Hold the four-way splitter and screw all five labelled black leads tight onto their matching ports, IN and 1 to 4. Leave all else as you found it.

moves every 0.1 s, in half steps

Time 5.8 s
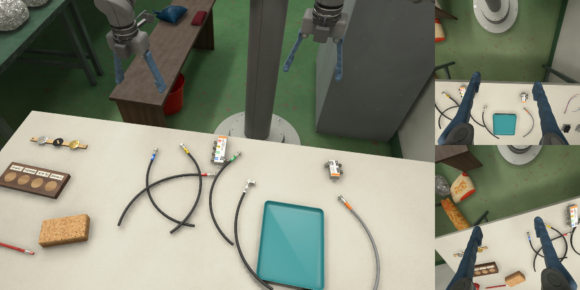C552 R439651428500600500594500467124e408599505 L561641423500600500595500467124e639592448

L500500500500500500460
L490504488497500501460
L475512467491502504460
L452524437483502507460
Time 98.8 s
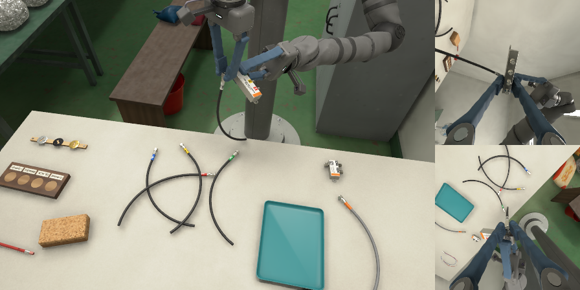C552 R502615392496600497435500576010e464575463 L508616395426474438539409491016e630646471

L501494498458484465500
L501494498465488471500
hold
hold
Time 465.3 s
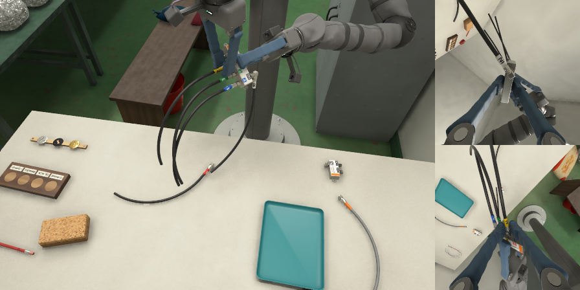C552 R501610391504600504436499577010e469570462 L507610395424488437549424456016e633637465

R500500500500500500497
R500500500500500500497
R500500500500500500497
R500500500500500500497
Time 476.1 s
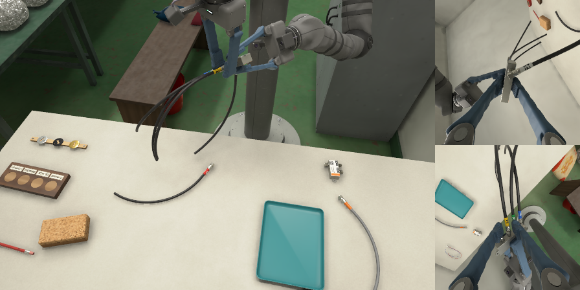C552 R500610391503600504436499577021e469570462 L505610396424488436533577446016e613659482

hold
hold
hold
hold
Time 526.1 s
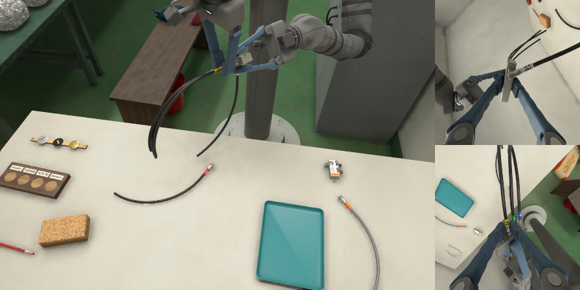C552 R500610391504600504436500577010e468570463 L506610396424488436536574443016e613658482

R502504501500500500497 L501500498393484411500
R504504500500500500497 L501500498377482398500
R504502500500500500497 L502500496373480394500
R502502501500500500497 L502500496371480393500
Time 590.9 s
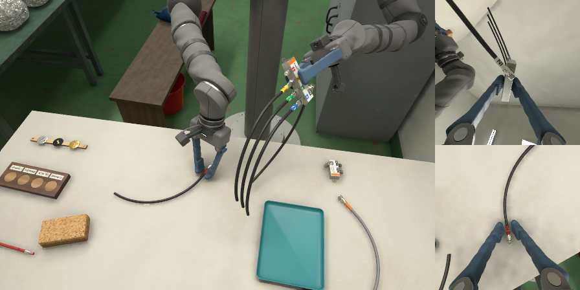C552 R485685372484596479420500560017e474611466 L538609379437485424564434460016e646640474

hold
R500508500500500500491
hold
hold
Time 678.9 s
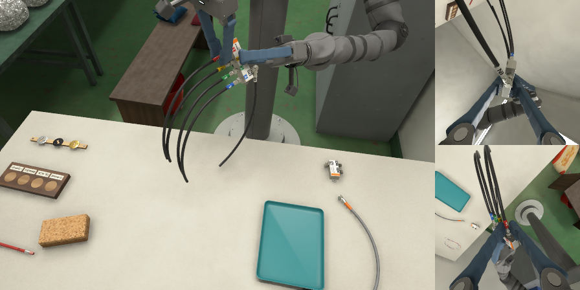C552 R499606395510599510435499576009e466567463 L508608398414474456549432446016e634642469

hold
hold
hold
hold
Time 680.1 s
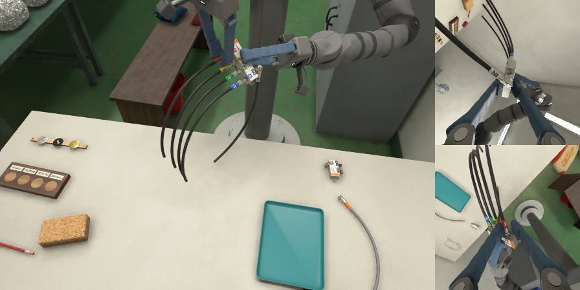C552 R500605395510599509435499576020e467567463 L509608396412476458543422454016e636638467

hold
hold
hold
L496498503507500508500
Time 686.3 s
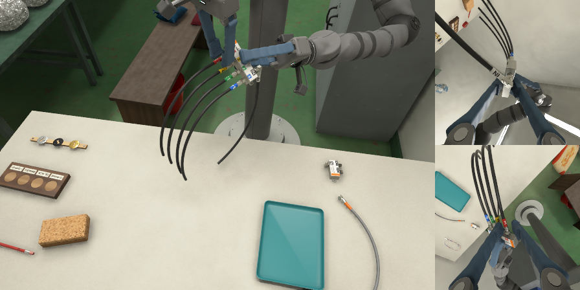C552 R500606395510599509435499576021e467567463 L508608396413477457544423453016e636638466

hold
hold
R502502501501500498500 L496498503508502511500
R503500504503500495500 L492502507533508537500
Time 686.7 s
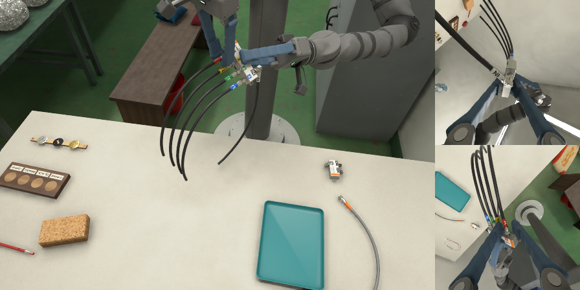C552 R500606395510599510435499576021e467567463 L508608396413476457545425452016e636638467

R504500505505500494500 L489506512559510564500
L488508514579510583500
L490508515591506590500
R500500500501500498500 L490506515598504589500
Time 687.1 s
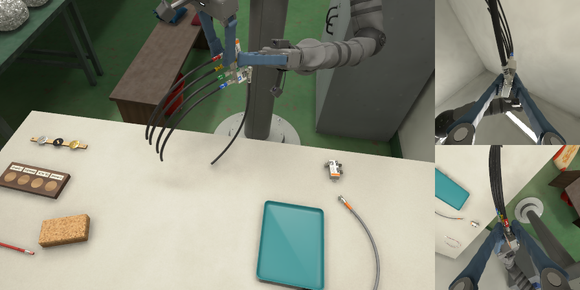C552 R500606395513599512435499576021e467567463 L506609399423462449563471427016e621655479

L491504513589504580500
L493502510564502555500
R500500500 L497502505535500532500
hold
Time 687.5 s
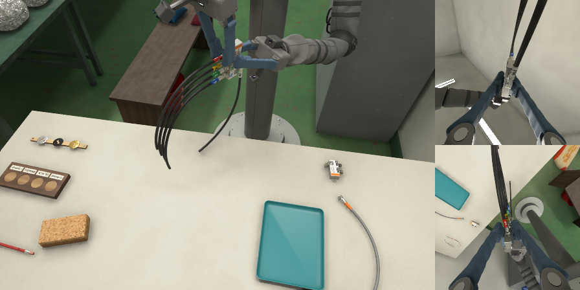C552 R500606395513598512435500576021e467567463 L505609400434460436564515425016e606666494

hold
hold
hold
hold
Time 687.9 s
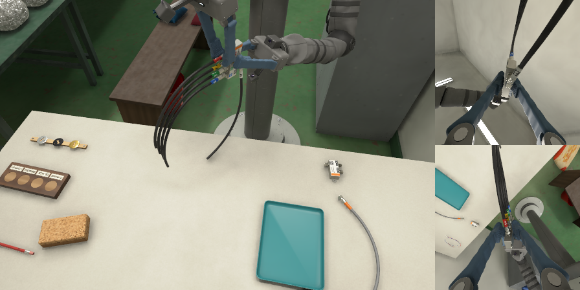C552 R500606395513598512435500576021e467567463 L505609400434461436564517425016e604666495

hold
hold
R500500500500500500479
hold
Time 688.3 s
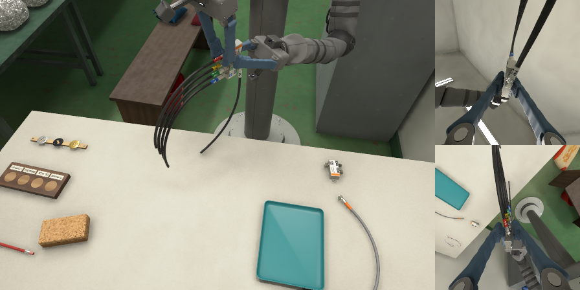C552 R500606395513598512435500576021e467567463 L505609400434461436564517425016e604666495

hold
hold
hold
hold
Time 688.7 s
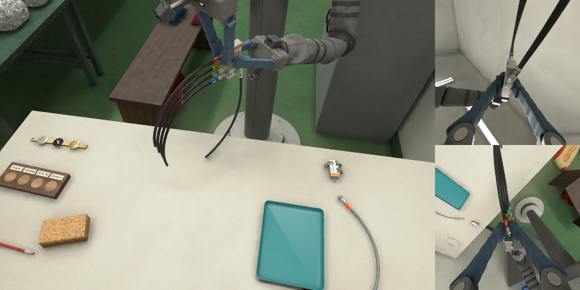C552 R500606395513598512435500576010e467567463 L505609400434460436564516425016e604666495

hold
hold
L501500498498500499500
L503498495482500486500
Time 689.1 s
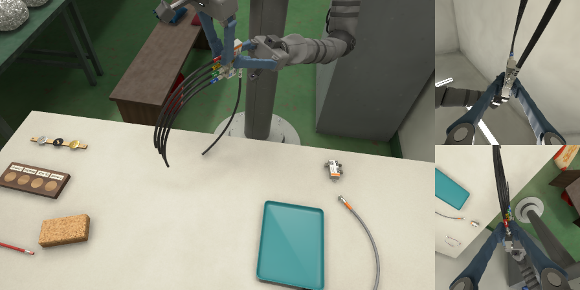C552 R500606395513598512435500576010e467567463 L505609400434460436564516425016e605666495

L506498492464498470500
L507498490448498457500
L510498489441496449500
L510496489437496447500
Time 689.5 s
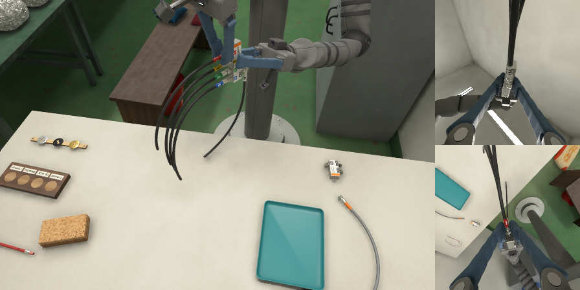C552 R500606395513598511435500576010e467567463 L506609399426460446564483425016e614661487

L510496489437496447500
L507496490451498459500
L505498494470498475500
R499500502
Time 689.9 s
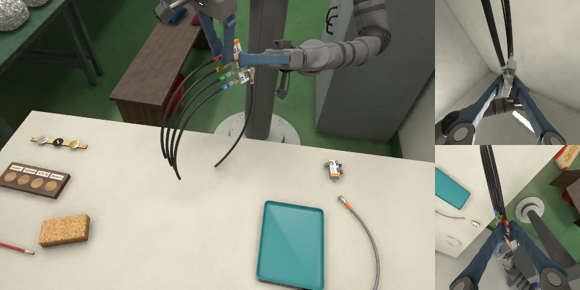C552 R500606395514598511435501576010e467567463 L507608398419464454558454433016e624653477

hold
L501500498
hold
hold
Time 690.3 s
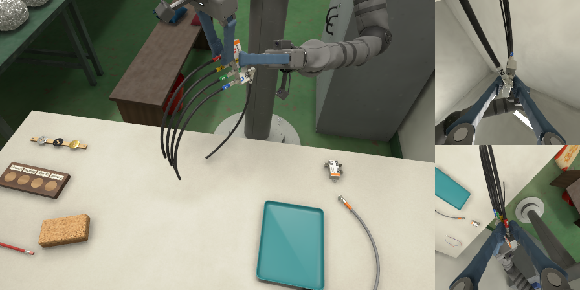C552 R500606395514598511435500576010e466567463 L507608398419464454558453434016e624653477

hold
hold
hold
hold
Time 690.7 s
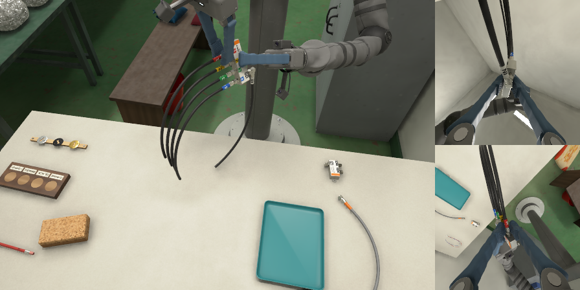C552 R500606395514598511435500576010e466567463 L507608398419464454558453434016e624653477

hold
hold
hold
hold
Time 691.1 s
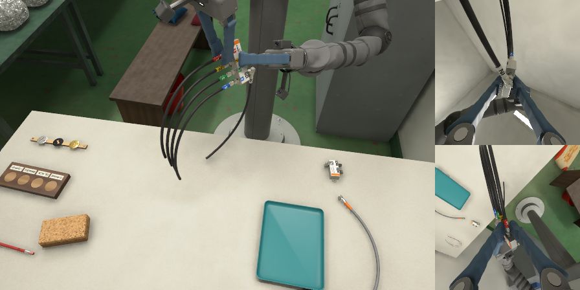C552 R500606395514598511435500576010e467567463 L507608398419464454558453434016e624653477

hold
hold
hold
hold
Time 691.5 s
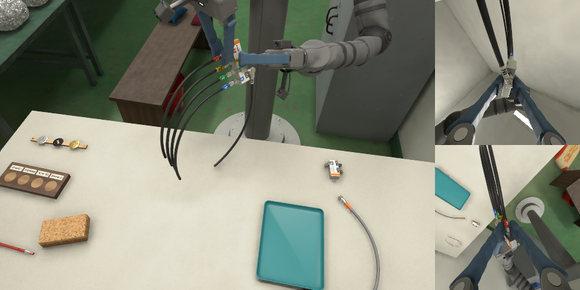C552 R500606395514598511435500576010e467567463 L507608398419464454558453434016e624653477

hold
hold
hold
hold
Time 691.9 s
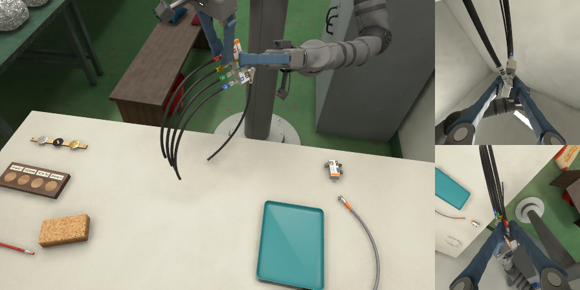C552 R500606395514598511435500576010e467567463 L507608398419464454558453434016e624653477

hold
hold
hold
hold
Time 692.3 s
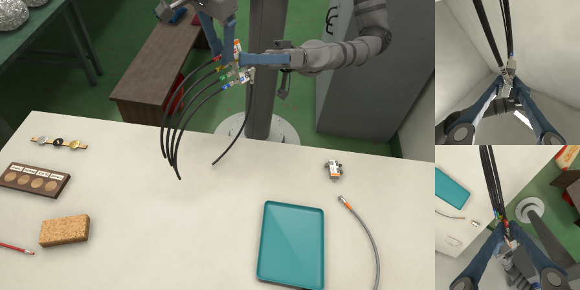C552 R500606395514598511435500576010e467567463 L507608398419464454558453434016e624653477

hold
hold
hold
hold
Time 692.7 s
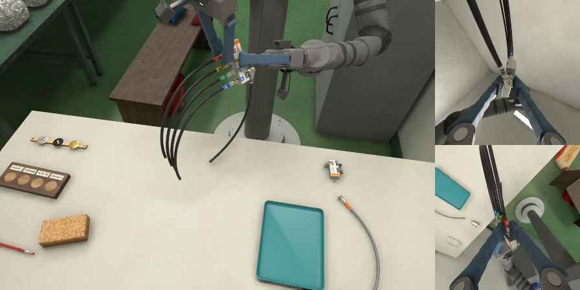C552 R500606395514598511435500576010e467567463 L507608398419464454558453434016e624653477

hold
hold
hold
hold
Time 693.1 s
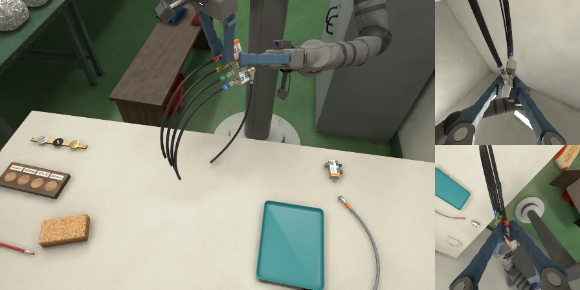C552 R500606395514598511435500576010e467567463 L507608398419464454558453434016e624653477

hold
hold
hold
hold
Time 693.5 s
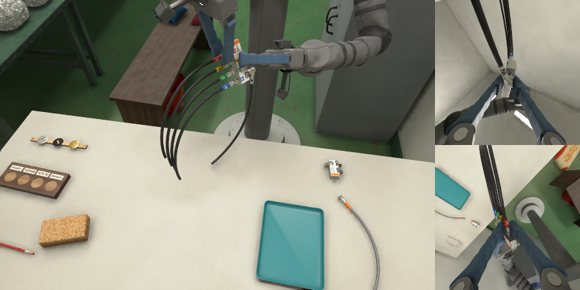C552 R500606395514598511435500576010e467567463 L507608398419464454558453434016e624653477

hold
hold
hold
hold
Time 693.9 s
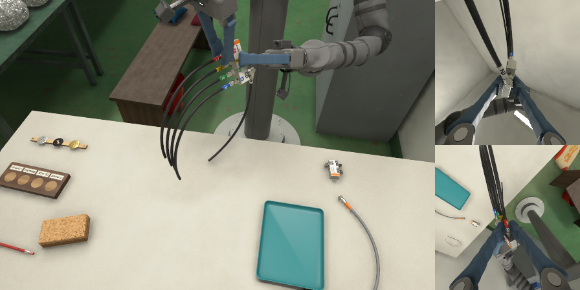C552 R500606395514598511435500576010e467567463 L507608398419464454558453434016e624653477

hold
hold
hold
hold
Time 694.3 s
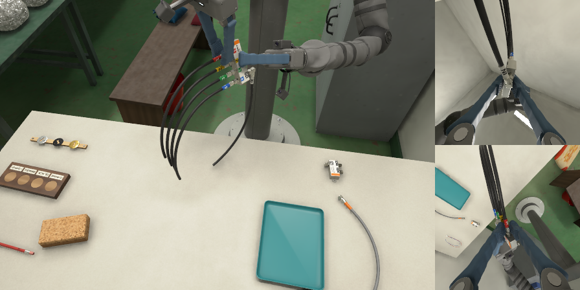C552 R500606395514598511435500576010e467567463 L507608398419464454558453434016e624653477

hold
hold
hold
hold
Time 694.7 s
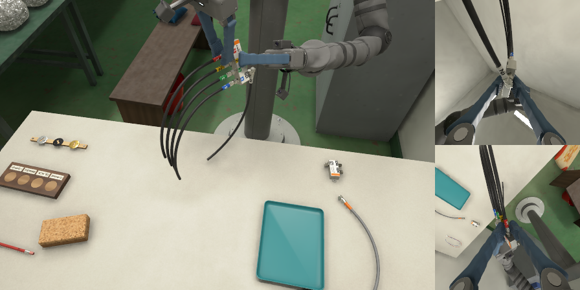C552 R500606395514598511435500576010e467567463 L507608398419464454558453434016e624653477

hold
hold
hold
hold
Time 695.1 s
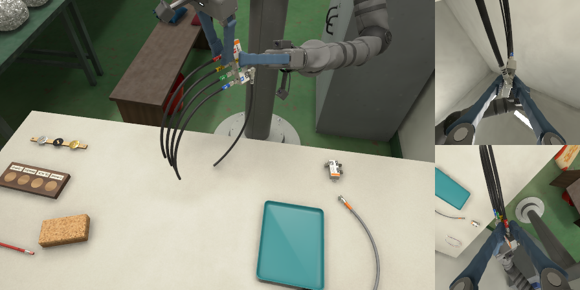C552 R500606395514598511435500576010e467567463 L507608398419464454558453434016e624653477

hold
hold
hold
hold
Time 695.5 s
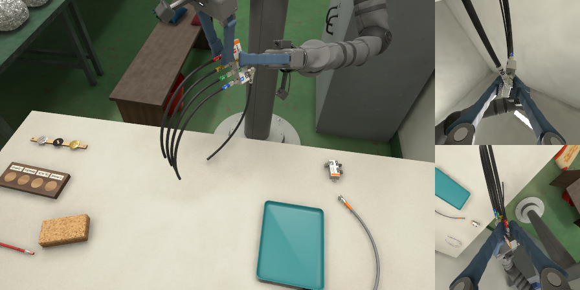C552 R500606395514598511435500576010e467567463 L507608398419464454558453434016e624653477

hold
R499500502502500501540
R499500502502500501540
R499500502502500501540
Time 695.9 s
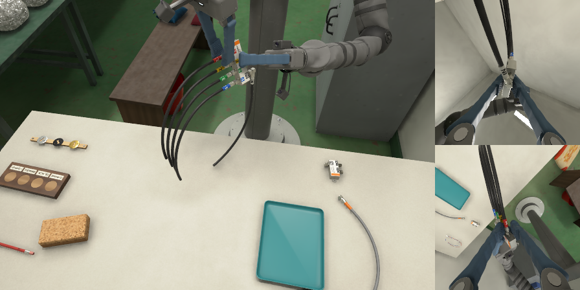C552 R500606395514598511435500576026e467567463 L507609397419464454558452434016e624653477

R500500500502500501540
R500500500502500501540
R500500500500500500540
R500498500500500500540
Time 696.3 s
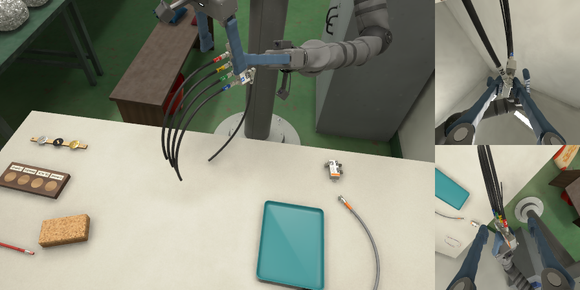C552 R500606395513598512435500576102e467567463 L507609397419465454558452434016e625652477

R500498500500500500528
hold
R502500501
hold
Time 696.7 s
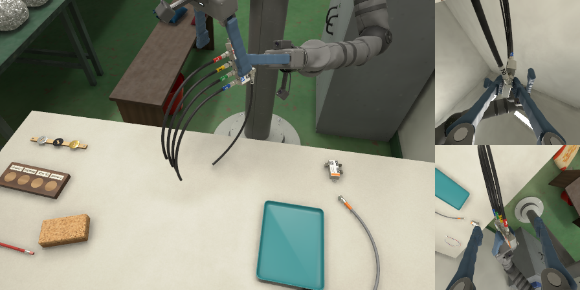C552 R500606395513598512435499576124e468566463 L507609397419464454558452434016e624652477

hold
R498496499
R496484498
R496466495
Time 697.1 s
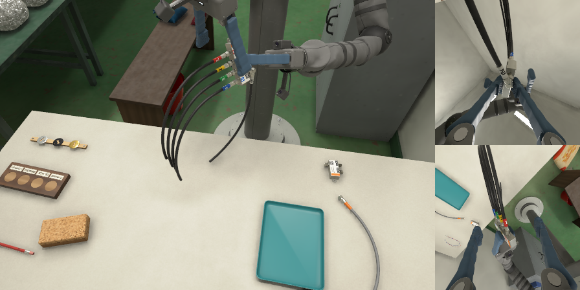C552 R500605395513598512435499576124e468566463 L507609397419465454558452434016e624652477

R496448495
R498438495499500502500 L501498498488500492500
R505432496495500504500 L504494497468498475500
R515436497493500510500 L507490495446498456500
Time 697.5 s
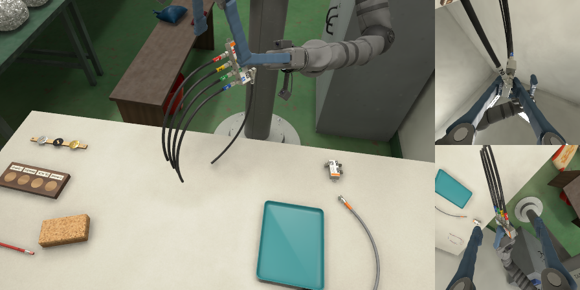C552 R500595394513599511435500576124e474560464 L507608397417466456555444438016e626651476

R530444499487500516500 L509488491431496442500
R542458501483500520500 L509486491425496436500
R555470503482500522500 L508486493423496435500
R555478503483500520500 L507484495424496434500
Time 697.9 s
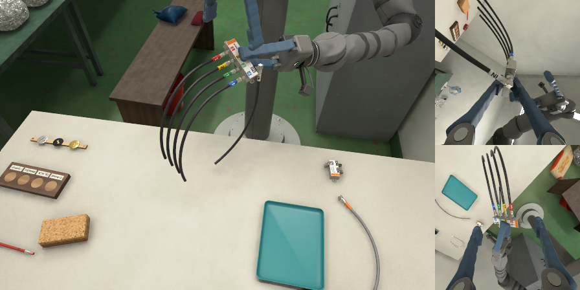C552 R506589394502600503435499576124e476555465 L508606396409479465533411468016e636636465

R549484505485500515500 L507484495424496434500
R537490503 L507484495433496443500
R521494502495500504500 L507490495453498460500
hold
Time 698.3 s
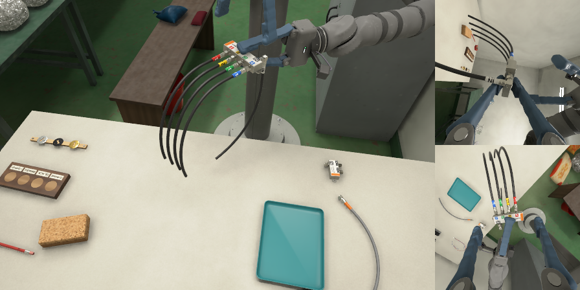C552 R511587395497600498435499576124e478554465 L509604396405495468506400500016e644613456

hold
hold
hold
hold
hold
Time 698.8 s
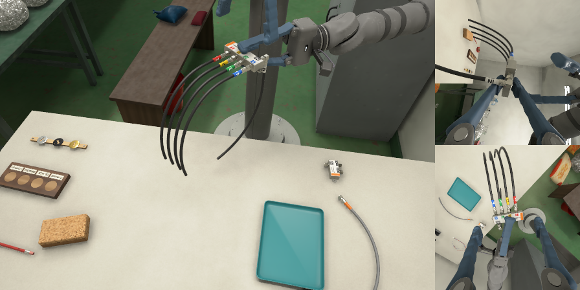C552 R512587395497600498435499576124e479554465 L509604396405496468503400502016e645610455

hold
hold
hold
hold
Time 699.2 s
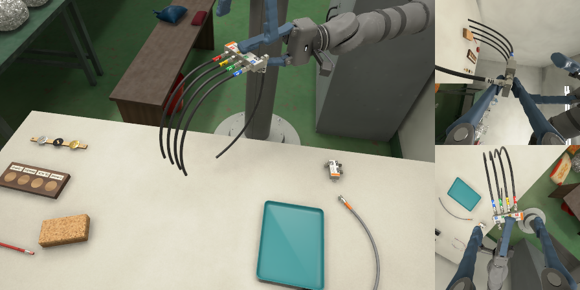C552 R512587395497600498435499576124e479554465 L509604396405496468503400502016e645610455

R499518502499500502500
R497536501498500504500
R496564503495500504500 L500500500
R496580503495502506500
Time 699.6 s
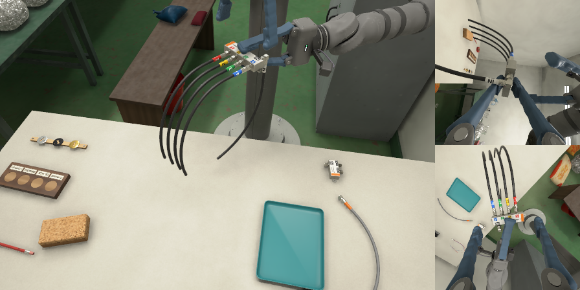C552 R512591395495600497435499576124e476556464 L509604396405496468503400502016e645610455

R497580501
R499568502
R500550500
R500534500
